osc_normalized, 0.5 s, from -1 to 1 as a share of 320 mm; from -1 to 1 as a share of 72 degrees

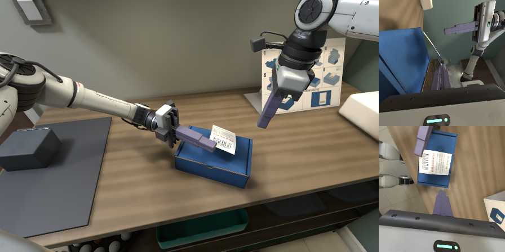R 547 -40 168, 0 9 -100, 100 3 0, 0. L 452 78 127, -20 -98 -1, -2 0 100, 0. Base. Head 20 42. Camera 149 29 471, 70 26 -67, 34 -94 0

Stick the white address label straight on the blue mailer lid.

[0.001, 0.051, -0.009, 0.000, 0.000, 0.000, 1.00, 0.000, 0.002, -0.027, -0.003, 0.000, -0.010, 1.00, 0.000, 0.000, 0.000, 0.000, 0.000]
